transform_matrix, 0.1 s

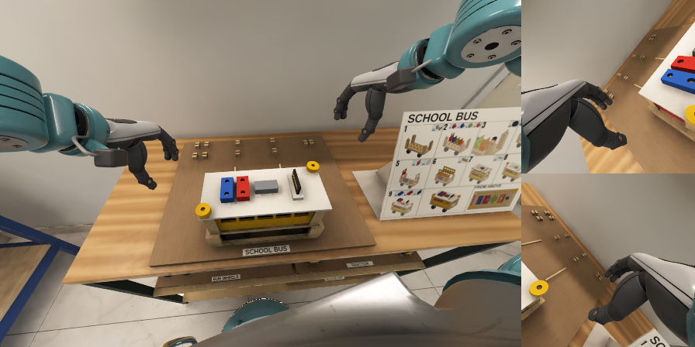R 416 -313 256, 1 -1 -100, 100 -3 1, 70, tips 15 4 124, 24 89 125, 6 89 125. L 440 108 214, 0 1 -100, -91 41 0, 63, tips 15 -7 124, 24 -86 125, 7 -86 125. Base. Head -16 50. Camera 151 -22 484, 62 -18 -77, -28 -96 0
right matrix: 0.031 1.000 0.005 0.416 1.000 -0.031 -0.006 -0.313 -0.006 0.006 -1.000 0.256; gripper: 0.070; thumb: 0.015 0.004 0.124; index: 0.024 0.089 0.125; middle: 0.006 0.089 0.125
left matrix: -0.414 -0.910 0.003 0.440 -0.910 0.414 0.006 0.108 -0.007 0.000 -1.000 0.214; gripper: 0.063; thumb: 0.015 -0.007 0.124; index: 0.024 -0.086 0.125; middle: 0.007 -0.086 0.125
base: 0.000 0.000 0.000
head: -0.286 0.873

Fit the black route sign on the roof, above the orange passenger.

right matrix: -0.007 1.000 0.003 0.417 1.000 0.007 0.003 -0.316 0.003 0.003 -1.000 0.255; thumb: 0.016 0.004 0.124
left matrix: -0.414 -0.910 0.002 0.440 -0.910 0.414 0.007 0.108 -0.007 0.001 -1.000 0.214; gripper: 0.064; index: 0.024 -0.085 0.125; middle: 0.006 -0.086 0.125
head: -0.283 0.872
